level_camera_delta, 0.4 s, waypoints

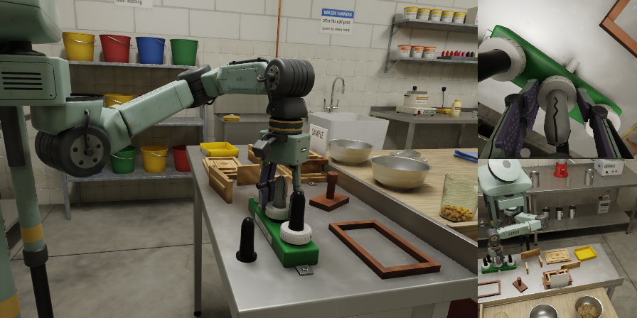R 92 248 583, 1 100 0, 74 0 -67, 52. Base. Camera 1193, 1 26 97, 100 -4 0

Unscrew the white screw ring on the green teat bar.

R498500500499398500515 B500500500
